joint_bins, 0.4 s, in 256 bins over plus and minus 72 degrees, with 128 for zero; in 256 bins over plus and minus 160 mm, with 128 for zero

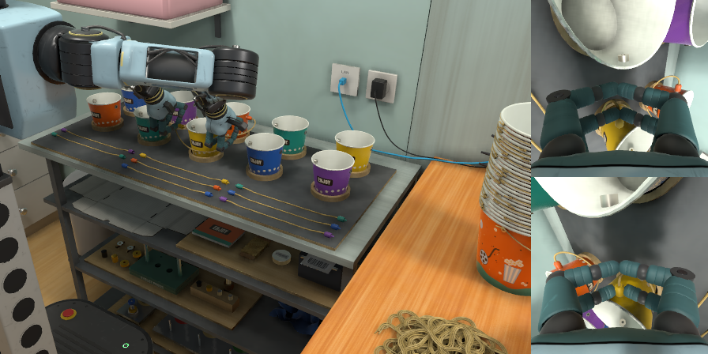R joints 84 64 -112 114 -133 46 72, 511 -246 70, 50 10 -86, -87 8 -49, 0, tips 19 -7 108, 19 7 108, -19 12 109, -19 -12 109. L joints 65 5 -91 89 -148 85 81, 493 -66 82, 54 2 -84, 84 -12 53, 0, tips 19 4 110, 19 -7 111, -19 -7 110, -19 7 110. Torso joints 648. Base. Camera -575 -1010 707, 75 44 -50, 51 -86 1

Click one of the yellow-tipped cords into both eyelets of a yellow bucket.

128 128 128 128 128 128 128 0 128 127 129 128 128 129 128 129 129 128 126 129 129 126 129 120 129 123 124 0 128 128 128 128 128 128 128 128 128 128 128 128 128 128 128 128
